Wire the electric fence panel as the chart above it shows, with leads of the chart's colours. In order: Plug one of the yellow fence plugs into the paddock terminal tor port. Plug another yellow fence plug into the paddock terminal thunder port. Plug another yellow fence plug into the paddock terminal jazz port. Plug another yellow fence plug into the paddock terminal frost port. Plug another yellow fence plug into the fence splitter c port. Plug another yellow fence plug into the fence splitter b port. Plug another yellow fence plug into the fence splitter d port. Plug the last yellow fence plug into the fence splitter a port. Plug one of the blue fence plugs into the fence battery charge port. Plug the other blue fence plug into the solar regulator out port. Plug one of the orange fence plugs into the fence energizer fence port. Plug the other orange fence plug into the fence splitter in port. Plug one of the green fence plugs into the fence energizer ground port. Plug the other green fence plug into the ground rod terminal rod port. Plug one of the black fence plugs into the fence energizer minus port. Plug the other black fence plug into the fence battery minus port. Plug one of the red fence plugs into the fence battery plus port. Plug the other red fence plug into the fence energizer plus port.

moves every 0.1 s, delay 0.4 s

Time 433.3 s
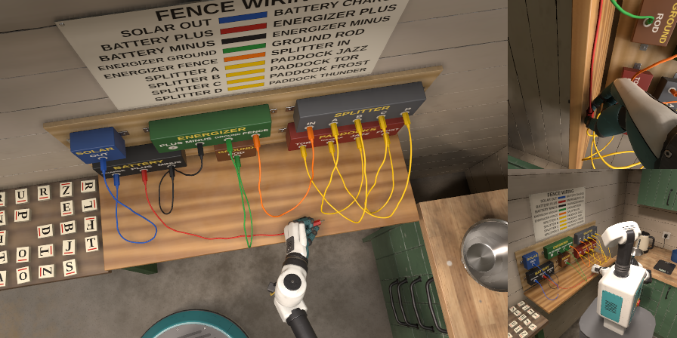C575 R545822291570556545448497585000t515536624i516559626m507544566r490542559l478540554e551773178

R471489472491495487500
R468485474493496491500t502511496i502489496
R466480477495496494500t501509497i501490497m500500499
R464474482496496497500t501510497i502490497
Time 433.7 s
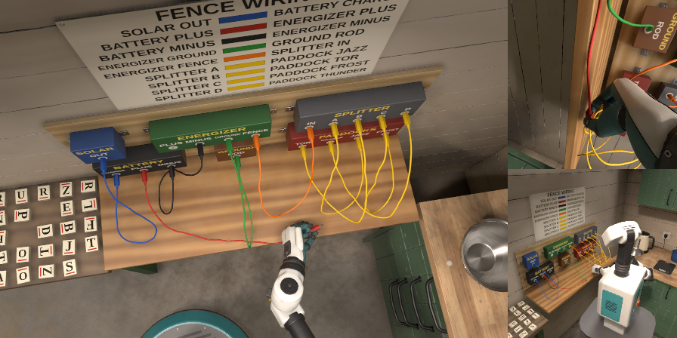C575 R540819285574551544445508583001t515536624i516559626m507545564r490543557l478542551e551773174

R463470486497497500500t501513496i502488496
R463464492498499502500t501515495i502486495
R464460498498500504500t501509497i501491497
R465457505497499505500
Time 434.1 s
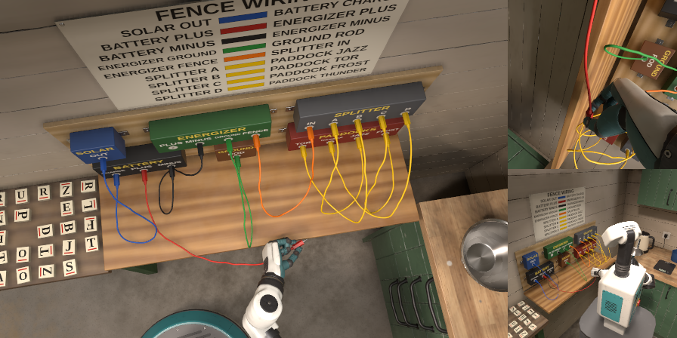C575 R527812274577546545441522578001t515536624i516559625m507545563r490543556l478542551e543782167

R467458510497499506500
R467458514498497506500t501510497
R466459517499495505500
R466461520499492505500
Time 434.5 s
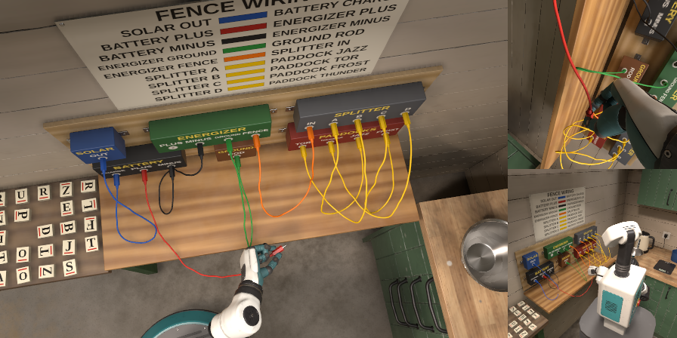C575 R513797270574551544439522576001t515536624i516559625m507545562r490543556l478542551e520799171

R466463522500490504500
R467466522501487504500
R468471522501486504500
R470476521501484504500t501511496i501490497
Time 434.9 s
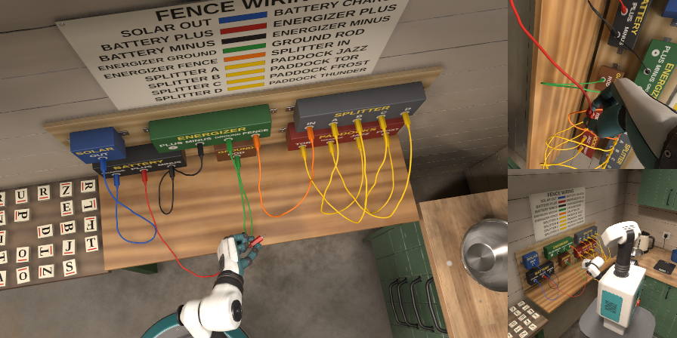C575 R499781276567558547433519572001t515536624i516559625m507545562r490543556l478542551e492805193

R472480519502483504500t501510497i501491498
R474484517502483504500t502512496i502489497
R476487517502482505500t501513496i502486496
R477489517502481505500t502515494i503484494
